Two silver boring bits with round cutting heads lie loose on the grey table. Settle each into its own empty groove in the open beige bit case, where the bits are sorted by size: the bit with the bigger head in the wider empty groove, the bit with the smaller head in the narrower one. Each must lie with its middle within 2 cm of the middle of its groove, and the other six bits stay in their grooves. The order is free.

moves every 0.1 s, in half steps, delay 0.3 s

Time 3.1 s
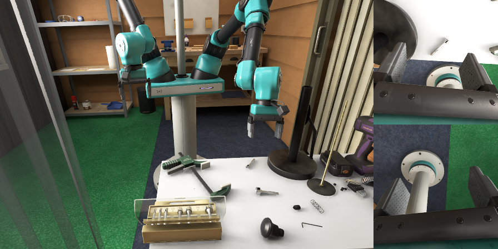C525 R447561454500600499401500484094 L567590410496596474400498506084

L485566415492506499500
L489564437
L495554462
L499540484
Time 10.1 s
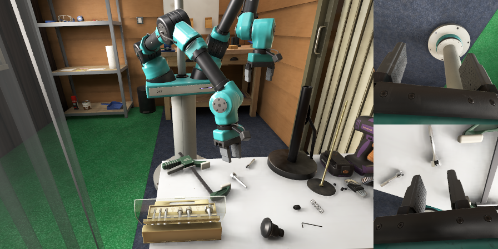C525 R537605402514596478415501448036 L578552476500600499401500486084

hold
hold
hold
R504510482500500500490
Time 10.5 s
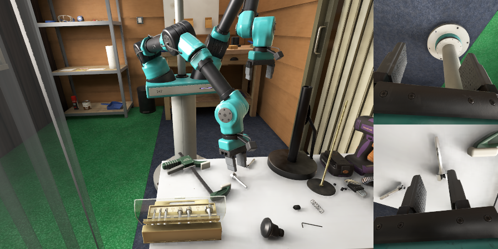C525 R540612400514596477415500448036 L578551478500600500401500484084

R507522465
R505528467
R504524478
R503522488
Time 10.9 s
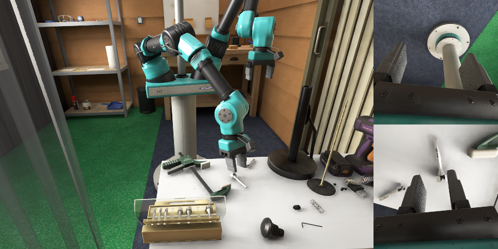C525 R540612398514596477414500448035 L578551478500600500401500484084

R501520494
R502516498
R500510500
R500504500
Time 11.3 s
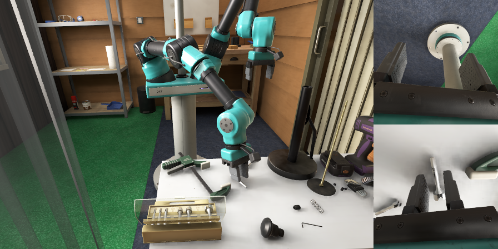C525 R541618393514596477415500448026 L578551478500600500401500484084

hold
hold
hold
R500500500500498500474
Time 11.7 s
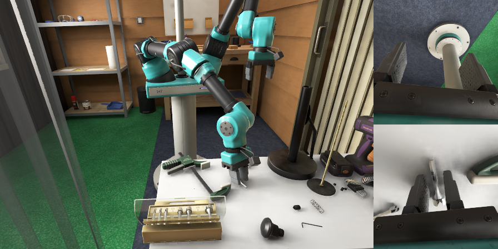C525 R541620393514596477414500448026 L578551478500600500401500484084

hold
R500500500500500500500
hold
hold
hold
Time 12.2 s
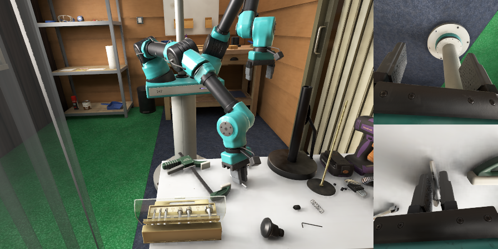C525 R541620393514596477415500447010 L578551478500600500401500484084

R500492500
R500480500
R494458495498502500500
R483434485496506500500
R463430469490516499500
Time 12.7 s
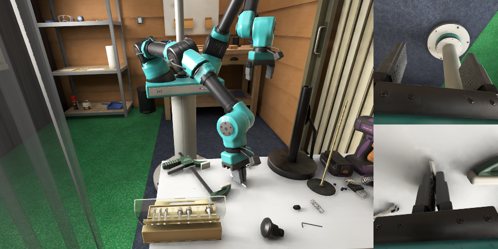C525 R541620393514596477415500448006 L578551478500600500401500484084

R438446449480530498500
R423468438476538496500
R425482440473536494500
R425492440471534492500
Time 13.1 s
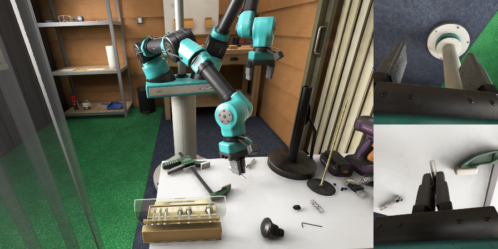C525 R537608389513595472412498453006 L578551478500600500401500484084

R425496438471532490500
R426502436473530488500
R437512437479524490500
R451524444485516493500
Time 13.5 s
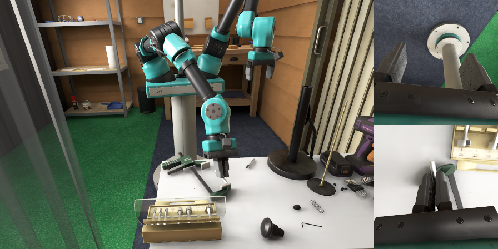C525 R521603377506587452402495479006 L578551478500600500401500484084

R475524460
R490520475
R501512488
hold
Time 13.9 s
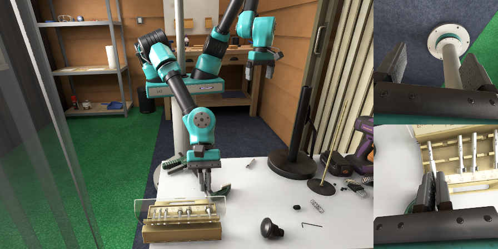C525 R507605364502579439400500497006 L578551478500600500401500484084

hold
hold
R493508493
R487516487500502500500
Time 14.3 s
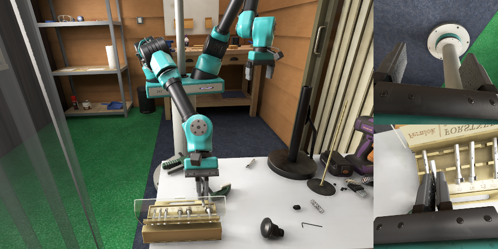C525 R506608361502578438400500498006 L578551478500600500401500484084

R485520485
R489518485502502500500
R493518485
R497518488
